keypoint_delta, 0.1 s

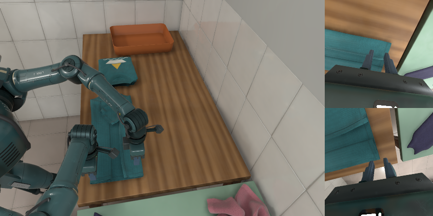R -191 788 456, 0 100 0, 14 0 -99, 27. L -47 790 526, -1 100 0, 18 0 -98, 30. Base. Camera 869, 5 70 71, 100 -6 0

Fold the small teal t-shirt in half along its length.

R497518515499499500503499501 L501516487503499500503499500 B500500500
